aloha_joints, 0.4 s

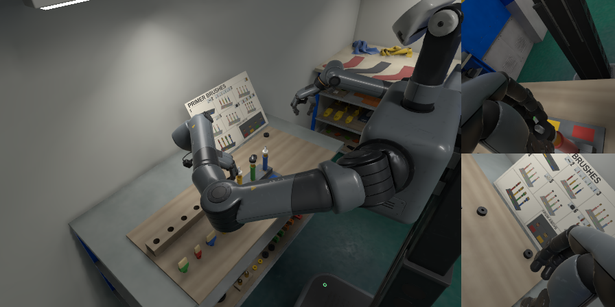R joints -17 61 14 126 65 -65 1, 471 -391 175, 0 0 -100, 94 35 0, 34, tips 17 21 124, 26 72 125, 6 72 124, -13 40 66. L joints 61 51 -57 88 114 -95 -94, 519 146 158, 0 -1 -100, 79 62 -1, 21, tips 17 -26 124, 25 -66 126, 6 -62 124, -14 -43 56. Torso joints 749. Camera 38 711 875, 48 -61 -63, -81 -58 -6
[1.056, 0.892, -0.992, 1.536, 1.992, -1.655, -1.649, 0.22, 0.017, -0.026, 0.124, 0.025, -0.066, 0.126, 0.006, -0.062, 0.124, -0.014, -0.043, 0.056, -0.294, 1.063, 0.236, 2.200, 1.126, -1.137, 0.011, 0.36, 0.017, 0.021, 0.124, 0.026, 0.072, 0.125, 0.006, 0.072, 0.124, -0.013, 0.040, 0.066, 0.749]

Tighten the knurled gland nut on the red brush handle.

[1.017, 0.947, -0.965, 1.597, 1.996, -1.556, -1.514, 0.37, 0.016, -0.018, 0.123, 0.026, -0.075, 0.124, 0.006, -0.074, 0.124, -0.014, -0.042, 0.061, -0.296, 1.062, 0.237, 2.205, 1.124, -1.138, 0.014, 0.35, 0.017, 0.022, 0.123, 0.026, 0.073, 0.125, 0.006, 0.072, 0.124, -0.013, 0.040, 0.066, 0.749]
